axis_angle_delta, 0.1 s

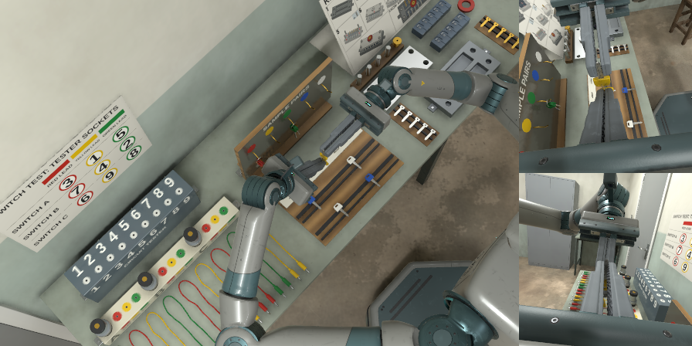R 568 52 353, 0 100 -1, 100 0 0, 6. L 567 80 306, -1 -73 -69, -100 1 0, 1. Base. Camera 185 508 1813, 30 -19 -94, -71 -70 -8

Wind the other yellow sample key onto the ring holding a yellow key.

right position: 0.0 0.0 0.0; rotation: 1.00 -0.01 0.05 0.1; gripper: 0.0
left position: 0.0 -0.3 -0.6; rotation: -1.00 0.00 0.00 19.9; gripper: 0.0
base: 0.0 0.0 0.0
